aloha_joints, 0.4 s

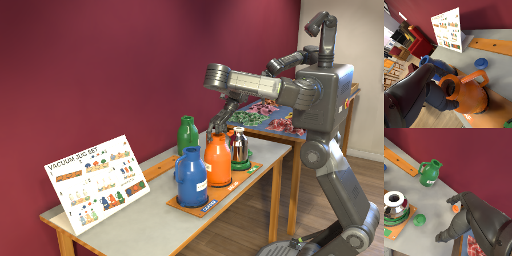R joints 111 55 -107 133 62 -75 83, 400 -180 343, 0 0 -100, 100 0 0, 91, tips 15 -7 124, 24 98 127, 6 100 125, -10 40 66, -22 39 60. L joints 106 31 -120 118 73 -97 152, 403 198 251, 0 0 -100, -40 -91 0, 70, tips 16 -5 125, 23 -93 128, 6 -87 125, -10 -40 60, -21 -39 54. Torso joints 368. Base. Camera -391 1457 811, 57 -75 -33, -80 -60 -2
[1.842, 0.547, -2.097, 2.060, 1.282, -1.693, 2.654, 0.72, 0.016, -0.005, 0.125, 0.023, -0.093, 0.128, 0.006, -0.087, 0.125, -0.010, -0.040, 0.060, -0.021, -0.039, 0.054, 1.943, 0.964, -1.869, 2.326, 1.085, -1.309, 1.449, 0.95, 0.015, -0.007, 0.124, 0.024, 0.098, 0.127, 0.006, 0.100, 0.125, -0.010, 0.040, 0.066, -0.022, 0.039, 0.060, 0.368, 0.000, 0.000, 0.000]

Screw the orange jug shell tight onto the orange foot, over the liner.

[1.891, 0.840, -2.191, 2.296, 0.804, -1.286, 1.900, 0.57, 0.017, -0.052, 0.114, 0.023, -0.079, 0.129, 0.006, -0.065, 0.120, -0.010, -0.041, 0.057, -0.021, -0.040, 0.053, 1.942, 0.963, -1.870, 2.325, 1.083, -1.308, 1.449, 0.96, 0.015, -0.007, 0.124, 0.023, 0.102, 0.125, 0.006, 0.101, 0.125, -0.010, 0.040, 0.066, -0.021, 0.039, 0.060, 0.369, 0.000, 0.000, 0.000]
